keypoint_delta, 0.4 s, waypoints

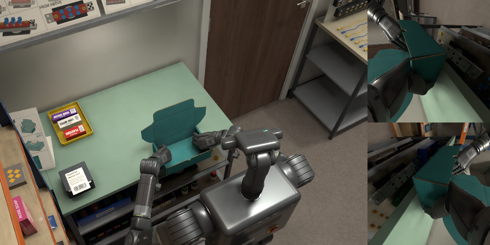R 103 1477 1063, -30 64 71, -87 12 -47, 9, tips 13 33 124, 20 56 125, 4 60 124, -12 54 122, -27 57 109. L -96 1478 967, -39 69 61, -89 -11 -44, 3, tips 15 -38 124, 21 -56 125, 4 -56 124, -12 -54 120, -27 -55 109. Base. Camera 2360, 1 78 62, 100 -2 0

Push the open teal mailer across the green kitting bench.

R497500509490497498506495506t503507498i500499500m500500500r500500499l500499500 L495498508504503499497502495t507461477i499523489m501506497r501505498l500500500 B500500500
